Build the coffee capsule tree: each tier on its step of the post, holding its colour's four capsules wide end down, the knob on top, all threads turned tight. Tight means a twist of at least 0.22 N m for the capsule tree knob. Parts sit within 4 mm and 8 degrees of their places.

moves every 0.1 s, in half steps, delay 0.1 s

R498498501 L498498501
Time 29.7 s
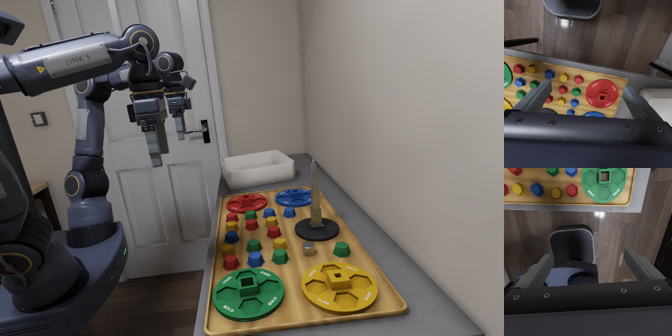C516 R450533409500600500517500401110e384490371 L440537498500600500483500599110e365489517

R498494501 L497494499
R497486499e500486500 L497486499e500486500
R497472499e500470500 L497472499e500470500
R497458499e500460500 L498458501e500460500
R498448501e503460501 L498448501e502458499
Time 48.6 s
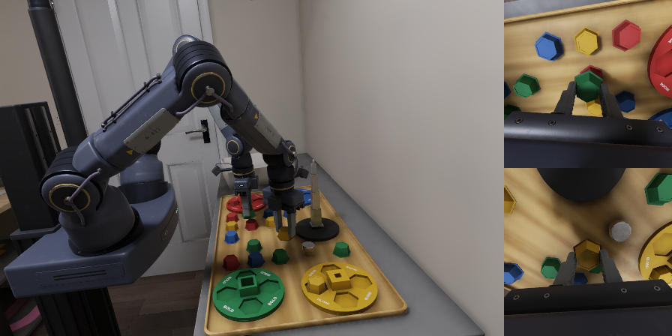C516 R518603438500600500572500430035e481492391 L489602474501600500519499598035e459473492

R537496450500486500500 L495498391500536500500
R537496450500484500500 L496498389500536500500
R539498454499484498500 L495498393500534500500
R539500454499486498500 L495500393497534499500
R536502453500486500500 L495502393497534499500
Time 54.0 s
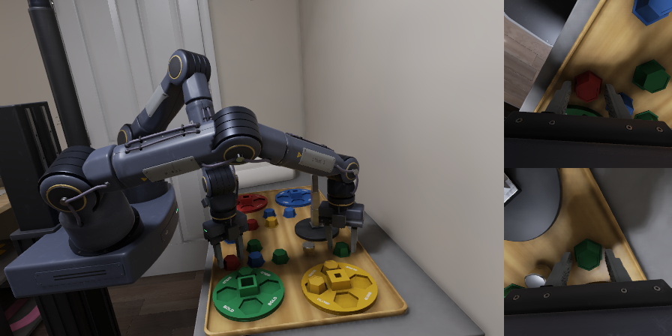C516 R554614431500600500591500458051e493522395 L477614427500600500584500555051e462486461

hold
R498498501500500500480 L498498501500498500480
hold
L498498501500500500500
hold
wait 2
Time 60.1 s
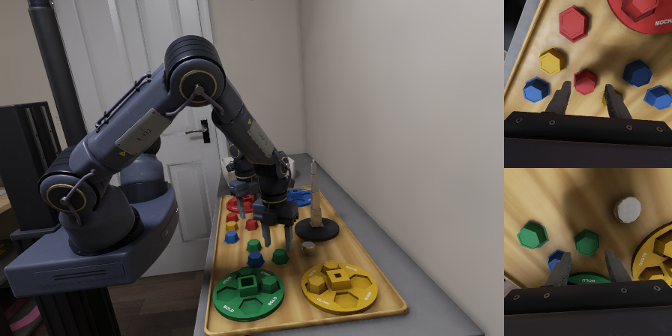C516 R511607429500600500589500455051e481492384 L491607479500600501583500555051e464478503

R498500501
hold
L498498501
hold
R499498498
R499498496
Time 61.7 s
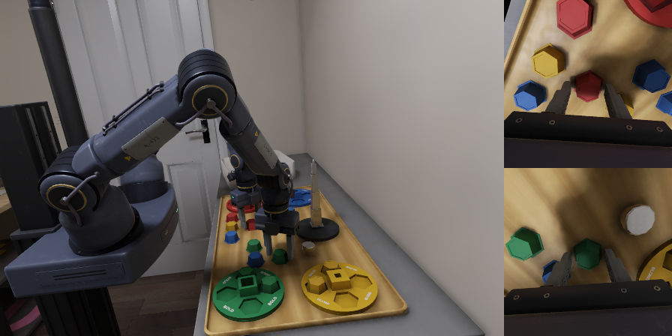C516 R511614429500600500590500456051e484497385 L491614479500600500583500555051e469483500

hold
R498500501500500500480 L498498501500500500480
hold
hold
R497498499
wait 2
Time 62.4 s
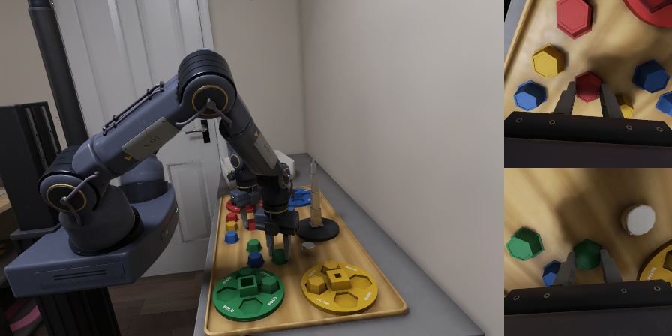C516 R511614429500600500590500456035e484497385 L491614479500600500583500555035e469483500

hold
R498498501500500500494 L498498501500500500495
R498484501 L498484501
R500460500 L498458501
R492444484 L500444519500494500500
R477446453500498500500 L506448553500482500500
R465462427500496500500 L511464583498472501500
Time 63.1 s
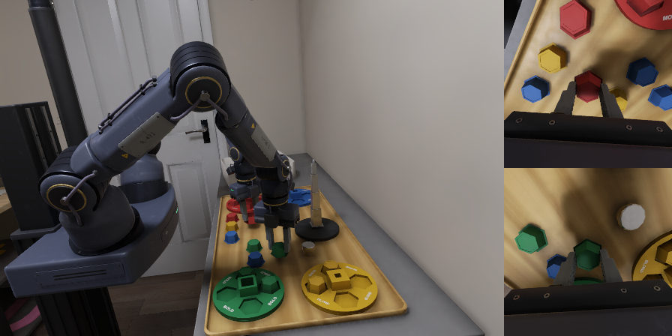C516 R510607428500600500590500456035e480492383 L491607481500600500582500557035e464478504

R457480411500496500500 L513482602498470501500
R455494406 L513494608500468500500
R455498406500496500500 L515498607502468499500
R454500402 L516500609502468499500
R455504404500496500500e456488442 L515504605500468500500
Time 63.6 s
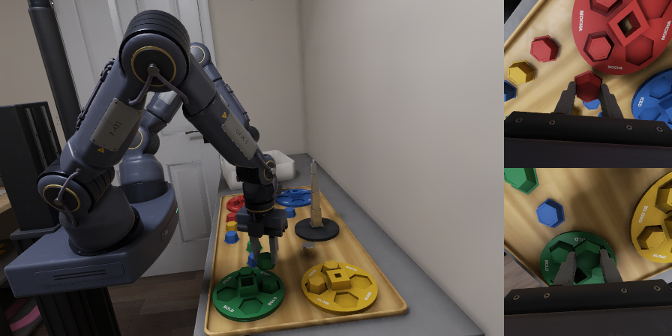C516 R500602405500600500591500459035e468482368 L495602507500600500564500577035e457476521

R461508414 L511508596500472500500
R469508432500498500500 L508508576500478500500
R479506461498498501500 L506506545502486499500
R489502483 L502502518
hold
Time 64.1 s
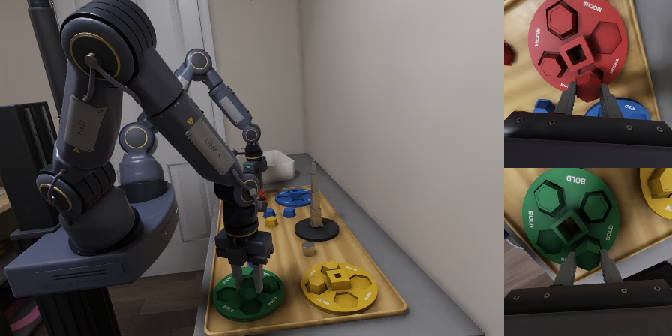C516 R491604385500600500592500461035e459480357 L498604529500600500544500590035e455480531

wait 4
L497498499
hold
hold
hold
R498522501 L497522499
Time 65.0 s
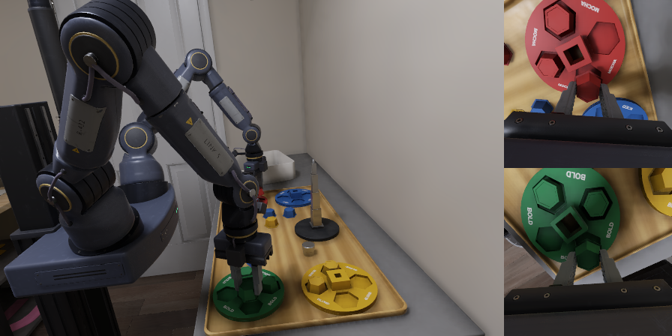C516 R491604385500600500592500461035e459480357 L498604529500600500544500590035e455480531

R500542500502498499500 L497542499
R500546500 L500546500499500498500
R500534500 L500532500
R498518501 L497518499
hold
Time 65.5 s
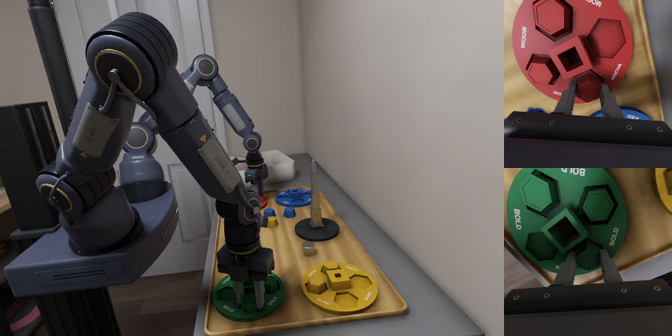C516 R491613385500600501592500462035e465485358 L498612529501600499545500589035e460484532

hold
L497508499
L497506499
L497492499
L497480499
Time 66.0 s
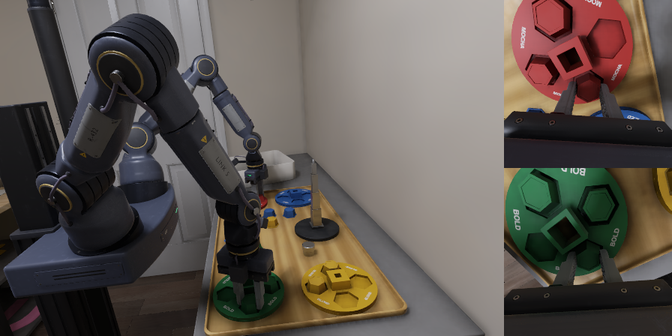C516 R491613385500600500592500462035e466486358 L498612529501600499544500590035e460485532

L497478499
hold
hold
hold
L500500500509502507500
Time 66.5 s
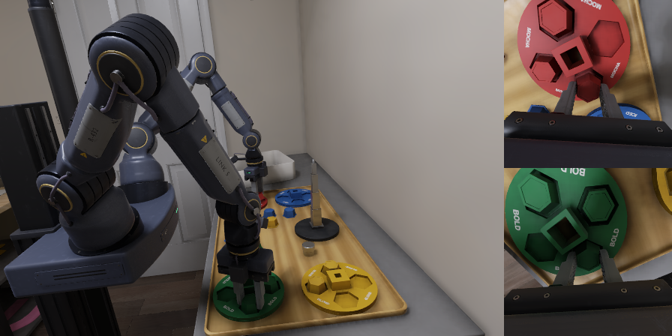C516 R491613385500600500592500462035e466486358 L498609529501600500544500590035e458483531

L500502500517502511500
L499504498513500508500
L498504501
L496508501
L498510501
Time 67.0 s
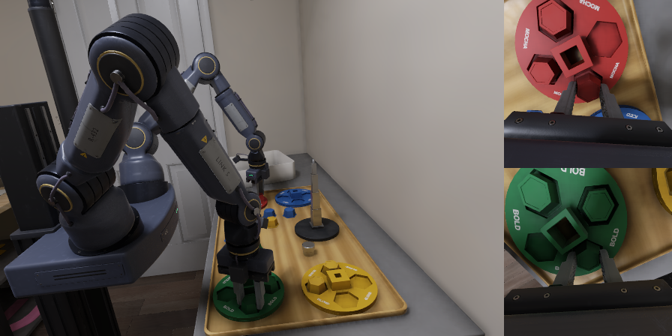C516 R491613385500600500592500462035e466486358 L498611529495600508545495589035e462483525

L498512501
L498512501
hold
hold
hold
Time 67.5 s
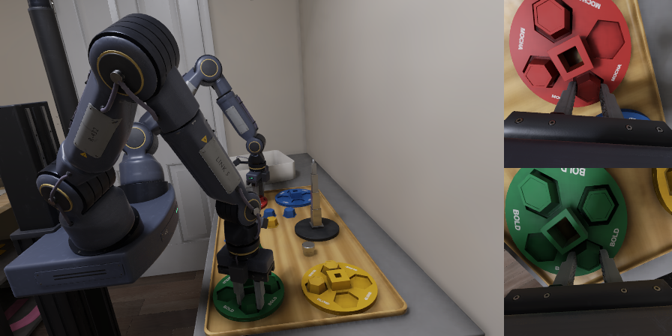C516 R491613385500600500592500462035e466486358 L498613529495600508545495589035e464485525

R498500501500500500516 L497500499500500500516
hold
hold
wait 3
R497484499 L500488500
R498460501 L500470500
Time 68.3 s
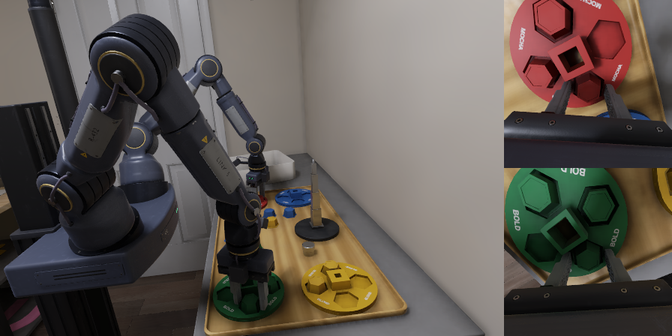C516 R491614385500600500592500462051e466486358 L498613529495600508545495589051e464486525

R499446520 L509458488500506500500
R501448555500502500500 L523460468497514499500
R501464585500504500500 L538474452496520499500
R501482602 L544486446495524498500
R501492608500504500500e538508559 L547494443495526498500
